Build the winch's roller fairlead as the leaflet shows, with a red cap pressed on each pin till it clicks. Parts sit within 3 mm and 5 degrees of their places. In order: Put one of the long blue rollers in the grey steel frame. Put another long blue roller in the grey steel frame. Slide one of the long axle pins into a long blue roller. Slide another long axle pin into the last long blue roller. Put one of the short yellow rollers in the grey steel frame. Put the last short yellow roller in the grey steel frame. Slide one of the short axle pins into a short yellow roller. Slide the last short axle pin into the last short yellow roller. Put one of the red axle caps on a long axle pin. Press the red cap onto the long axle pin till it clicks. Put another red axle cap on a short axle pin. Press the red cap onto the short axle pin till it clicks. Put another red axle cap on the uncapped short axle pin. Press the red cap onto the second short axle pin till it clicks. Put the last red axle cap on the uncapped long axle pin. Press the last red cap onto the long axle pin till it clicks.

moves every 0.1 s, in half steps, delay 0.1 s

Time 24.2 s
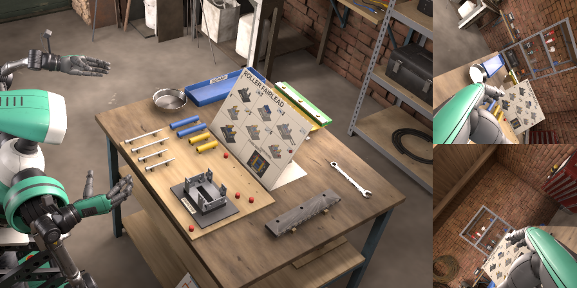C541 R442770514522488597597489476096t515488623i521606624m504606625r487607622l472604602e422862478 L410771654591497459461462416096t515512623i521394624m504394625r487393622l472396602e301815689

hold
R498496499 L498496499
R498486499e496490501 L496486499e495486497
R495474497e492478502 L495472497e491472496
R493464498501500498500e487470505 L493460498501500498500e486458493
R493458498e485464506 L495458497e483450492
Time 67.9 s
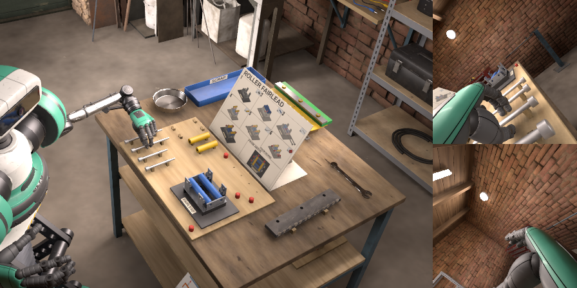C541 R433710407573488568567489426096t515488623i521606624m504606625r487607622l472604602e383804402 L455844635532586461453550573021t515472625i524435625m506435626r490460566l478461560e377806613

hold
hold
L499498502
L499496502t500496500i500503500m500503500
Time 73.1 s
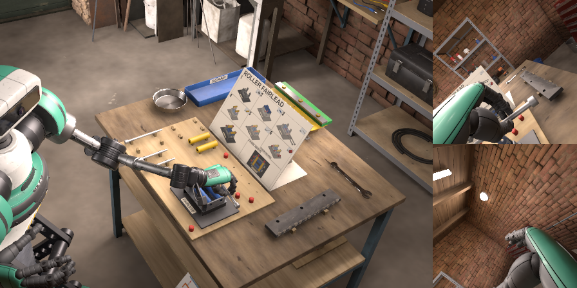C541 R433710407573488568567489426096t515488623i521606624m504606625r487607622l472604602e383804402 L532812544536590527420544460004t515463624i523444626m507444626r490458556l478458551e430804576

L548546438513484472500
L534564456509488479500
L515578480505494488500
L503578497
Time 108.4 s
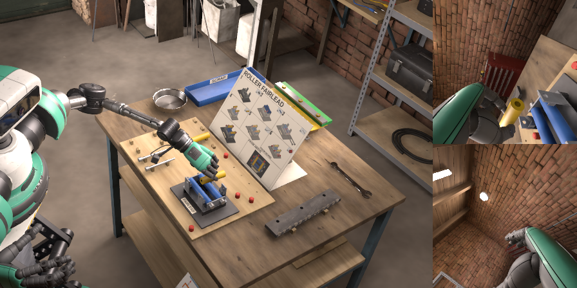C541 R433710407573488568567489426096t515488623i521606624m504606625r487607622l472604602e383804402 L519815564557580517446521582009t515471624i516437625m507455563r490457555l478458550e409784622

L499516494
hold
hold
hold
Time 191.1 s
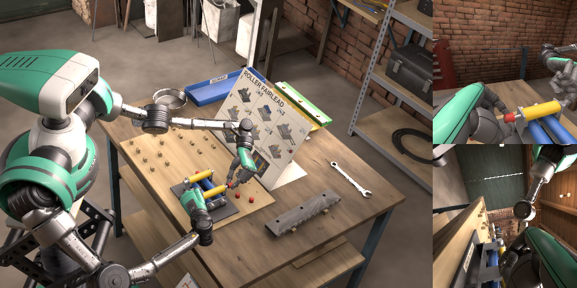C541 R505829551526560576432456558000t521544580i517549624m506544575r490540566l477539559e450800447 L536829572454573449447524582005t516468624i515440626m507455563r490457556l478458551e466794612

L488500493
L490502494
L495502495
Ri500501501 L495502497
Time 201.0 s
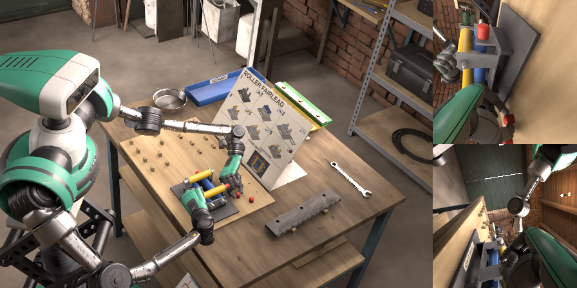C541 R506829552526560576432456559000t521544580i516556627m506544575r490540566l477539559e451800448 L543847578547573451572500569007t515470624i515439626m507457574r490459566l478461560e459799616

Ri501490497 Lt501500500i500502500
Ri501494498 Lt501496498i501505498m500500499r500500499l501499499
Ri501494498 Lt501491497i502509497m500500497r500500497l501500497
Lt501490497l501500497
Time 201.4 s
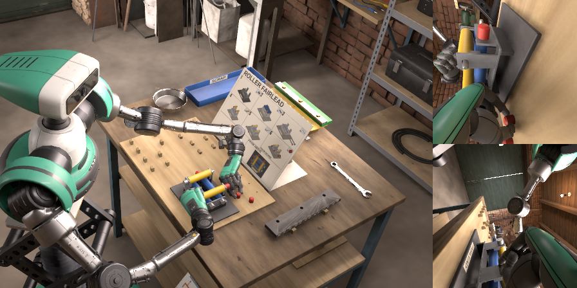C541 R506829552526560576432456559000t521544580i517550625m506544575r490540566l477539559e450800448 L543847578547573451572500569006t515470624i516441625m507457573r490459566l479461559e459799616

Ri500496499 Lt500489497i501509497m500500497r500500497l501500497
Lm500500497r500500497l501500497
Ri501494498 Lt501490498i501510497m500500497r500500497
Ri501493498 Lm500500497r500500497l500500498
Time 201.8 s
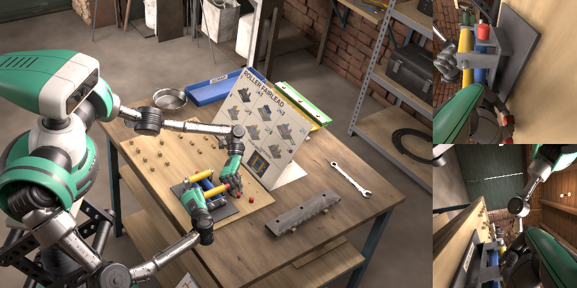C541 R506829551526560576432456559000t521544580i517550625m506544575r490540566l477539559e450800448 L543847578547573451572500569004t514469624i516441625m507456569r490460562l479461555e459799616

hold
Ri501493497 Lt502490497m500500497r500499497l500499498
Ri501494498
Ri501495498 L501500498m500500497r500499498l500499498
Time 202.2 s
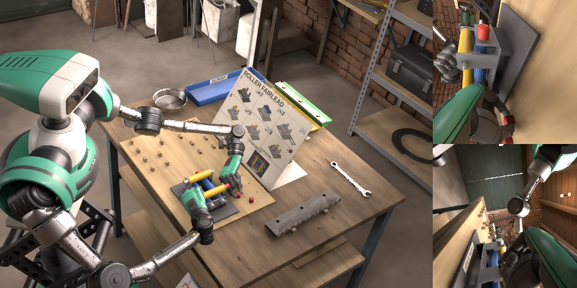C541 R505829552526560576432456558000t521544580i517548624m506544575r490540566l477539559e450800448 L543847578547573451572500569004t515469624i516442625m507456566r490459559l479460553e459799616

Ri501495498
Ri501496498 Lm500499498r500499498l500499499
Ri501495498
hold
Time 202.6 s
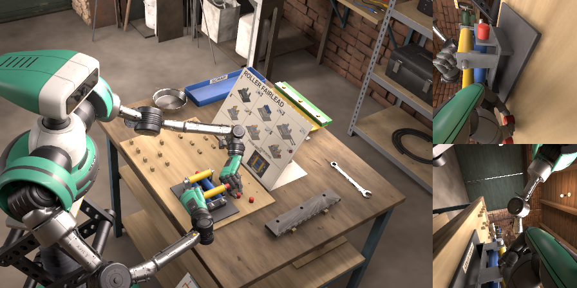C541 R505829552526560576432456558000t521544580i518548624m506544575r490540566l477539559e451800448 L543847578547573451572500569005t515468624i516442625m507456563r490458557l478459551e459799616

Ri500495498 L501496498
L500480500
L500462502499498502500
L496446507497490511500
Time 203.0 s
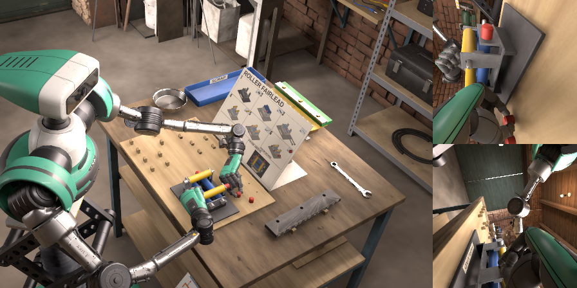C541 R505829552526560576432456558000t521544580i517547624m506544575r490540566l477539559e450800448 L543844578547573451572500569005t515468624i516442625m507455563r490458556l478459551e459799616

Ri500496499 L493440512495480520500
L490448517492476525500
Ri500497499 L490458517490474527500
Ri501495498 L490466519490472527500
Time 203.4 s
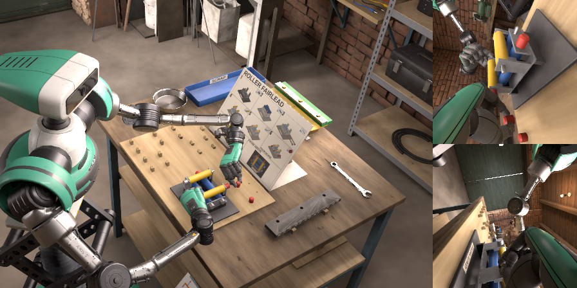C541 R505829552526560576432456558000t521544580i517549625m506544575r490540566l477539559e450800448 L541834581543577454562512578005t515468624i516442625m507455563r490458556l478459551e457799620

L490468517490472527500
Ri501494498 L488470518490472527500e481498523
L486470516490474527500
Ri501493498 L484472517490474527500
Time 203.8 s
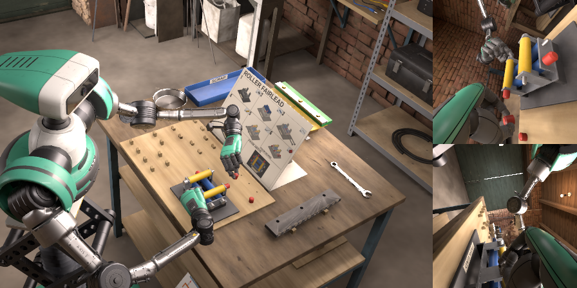C541 R506829552526560576432456558000t521544580i517550625m506544575r490540566l477539559e450800448 L539828585537582457541527587005t515468624i516442625m507455563r490458556l478459551e454799624

L483474515491474529500
L483476515491474529500
Ri501493497 L483476513489474530500
L481478513489474528500
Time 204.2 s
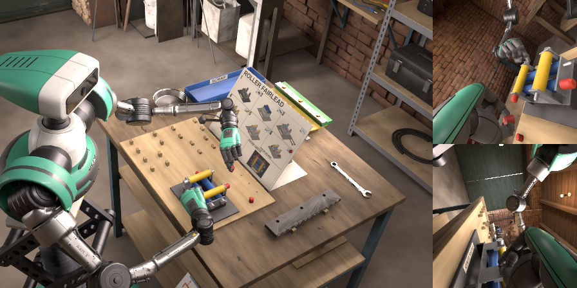C541 R505829552526560576432456558000t521544580i517549625m506544575r490540566l477539559e450800448 L535822588527586457518539590005t515468624i516442625m507455563r490458556l478459551e449799628

L481480513490474527500
Ri501492497 L479484514491476529500
Ri501490496 L479486514491476529500
Ri501492497 L479488514491474529500
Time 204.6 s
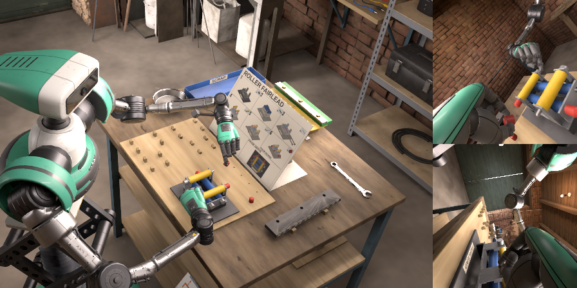C541 R505829552526560576432456558000t521544580i517549625m506544575r490540566l477539559e450800448 L530819591517588456493546589005t515468624i516442625m507455563r490458556l478459551e443800632

L478488512491474529500
Ri501491497 L476490512491474529500
L476492512489476530500
L476496512491476529500
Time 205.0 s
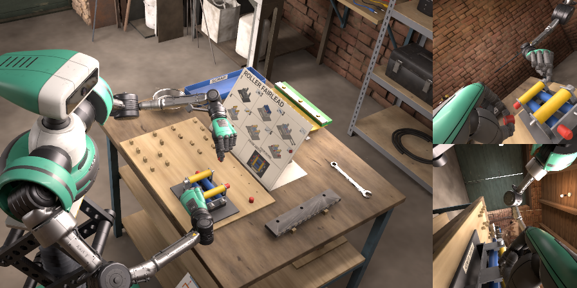C541 R505829552526560576432456558000t521544580i517549625m506544575r490540566l477539559e450800448 L525816594508588453468547582005t515468624i516442625m507455563r490458556l478459551e436800636

Ri501492497 L478496512491474529500
L476498510491474529500
R503498495 L476498512491474529500
R490496486i501492497 L476502510493474529500
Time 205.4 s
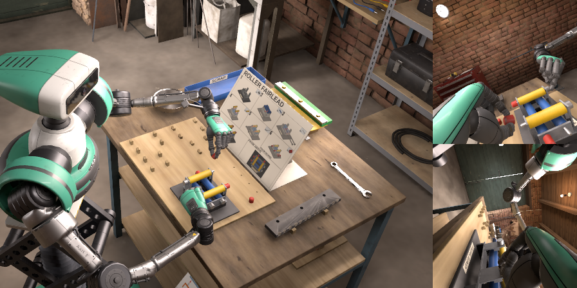C541 R505829552526560576432456558000t521544580i517548625m506544575r490540566l477539559e450800448 L520816596499585448445543571005t515468624i516442625m507455563r490458556l478459551e429800639

R479492474501504504500 L476502510493474529500e459488519
R481490466502508516500i500496499 L475502508493474529500
R491490465501512529500i500501500 L475502508491474529500
R506492467501516535500i499504502 L476504510490474527500
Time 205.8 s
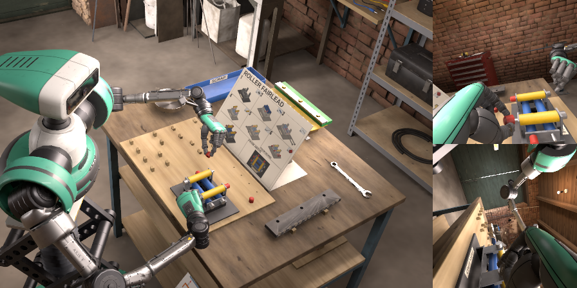C541 R502827547525561575437451561000t521543580i518543623m506544575r490540566l477539559e447800443 L515816598492582443425533557005t515468624i516442625m507455563r490458556l478459551e421798643

R515494469501518535500i499505502 L478506512492474527500
R518496473503518534500 L478506510493474529500
R518496473503516536500i500502501 L477506508493474529500
R518498473503516536500 L477508506493472529500
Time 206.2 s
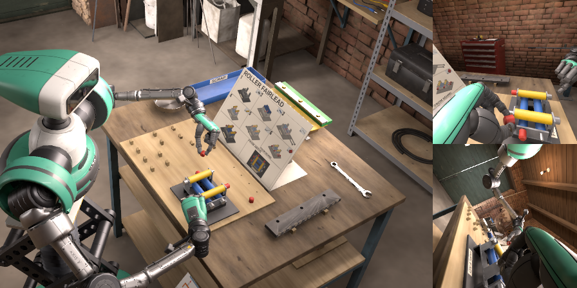C541 R505826541518565573459437566000t521544580i517548625m506544575r490540566l477539559e445799439 L510817600488576436411519540005t515468624i516442625m507455563r490458556l478459551e413797644

R518498475501518535500 L479508505492472527500
R517498479501518535500 L478510504492472527500
R518498483501516535500 L478510504493474529500
R521502486503516534500 L478510504493474529500
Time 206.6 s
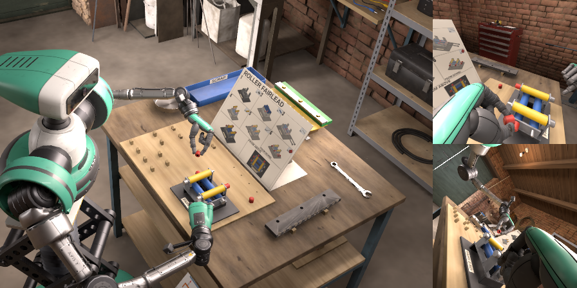C541 R508826536509568573484429568000t521544580i518547624m506544575r490540566l477539559e444798437 L505819601487571430402503521005t515468624i516442625m507455563r490458556l478459551e406795645

R520504491503518534500 L480510503494472526500
R519506495501518535500 L482512501494472526500
R520506497501518535500 L481512499493472529500e474486505
R523506502503516534500 L481512497493472529500e476486504
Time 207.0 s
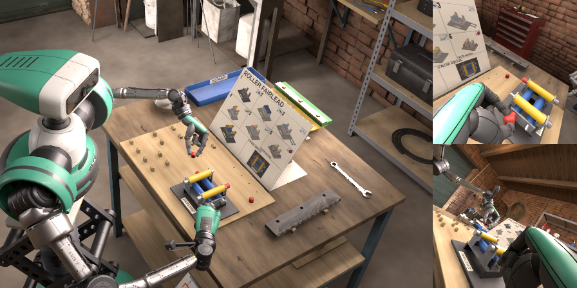C541 R512827534501568573510427568000t521544580i518547624m506544575r490540566l477539559e444798436 L502821601488565425401484502005t515468624i516442625m507455563r490458556l478459551e400793646

R524508506503516534500 L481514497492472527500e476486504
R523510511503518534500 L482516494494472526500
R522512513501518537500 L482518492494472526500
R523512517501518537500 L483516490494472526500
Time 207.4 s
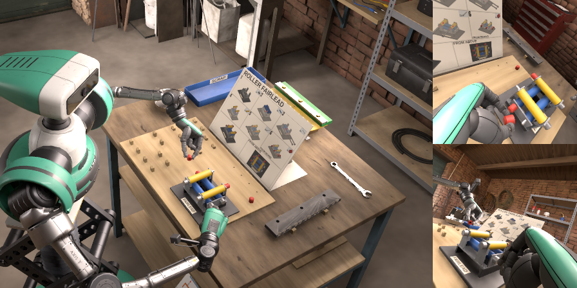C541 R516829536493566575536431563000t521544580i518547624m506544575r490540566l477539559e446798438 L498823600492560420408466484005t515468624i516442625m507455563r490458556l478459551e395791647

R525514516503518534500 L483516490492472527500
R525516518502518532500 L482518488492470527500
R526514520503518534500 L484522486492470527500
R522514523501516535500 L488528478494472526500
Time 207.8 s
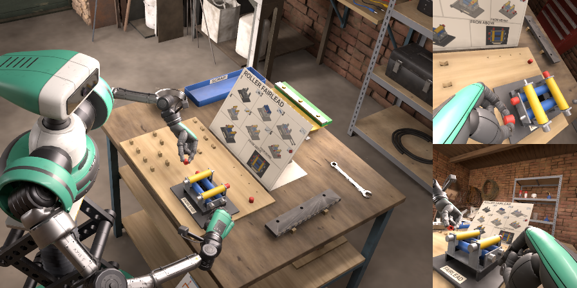C541 R521832539486562577559442557000t521544580i518547624m506544575r490540566l477539559e448798441 L495827597498555416421448468005t515468624i516442625m507455563r490458556l478459551e392789646

R519516524500516533500 L493532473494474526500
R507518527500512525500 L502534468496482517500
R495516530502508516500 L509530471498490509500
R493508520 L510518481
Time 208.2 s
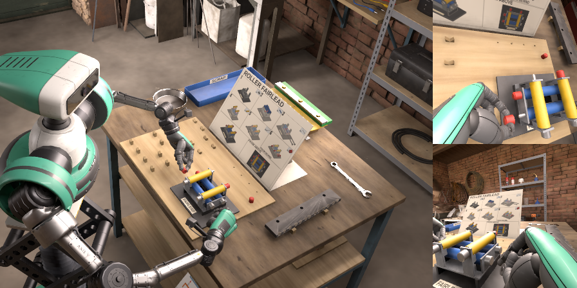C541 R524835544481557580574455550000t521544580i518547624m506544575r490540566l477539559e452797445 L494833592503552415435437459005t515468624i516442625m507455563r490458556l478459551e393789647

R496502509500502502500 L502506493500498502500t501489497r499499499l500499500
hold
L500498500500500500500
L500500500
L500500500
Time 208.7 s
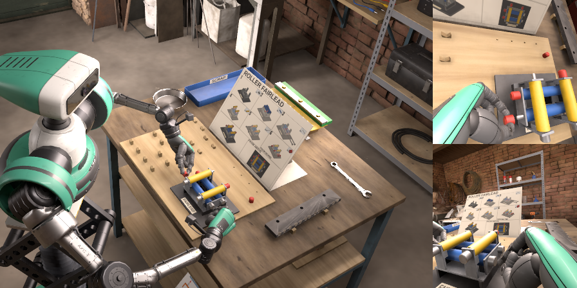C541 R523836546481557580576457548000t521544580i518547624m506544575r490540566l477539559e452797446 L495835590504552415436436458005t515468624i516441625m507455563r490457556l478458551e395790647

R500500500 L500500498
R499502502 L503500495500498500500
R498502507 L507500494
R496502509 L507500494500498502500
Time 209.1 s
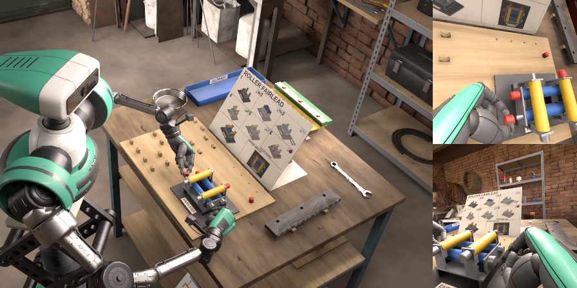C541 R523836546481557580576457548000t521544580i518547624m506544575r490540566l477539559e452798446 L495835590504552415436436458005t515468624i516441625m507455563r489457556l478458551e395790647

R496500507 L507500494500498502500
R495500505 L506500490
R495500505 L507500488
L507500488
